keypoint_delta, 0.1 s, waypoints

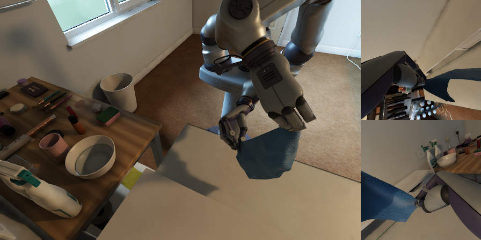R 163 490 343, 4 42 -91, -99 -11 -10, 0, tips 17 40 137, 23 54 138, 6 52 138, -12 53 133. L 228 293 259, 67 74 -7, 8 2 100, 0, tips 16 -46 138, 23 -59 139, 6 -57 139, -12 -53 133. Camera 1358, -3 73 69, 100 5 0

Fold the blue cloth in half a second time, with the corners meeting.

R489492499502509504503508503t504532485i498480491m500490494r500500500 L504498500492506496492506496t504466484i498521491m500511494r500500500
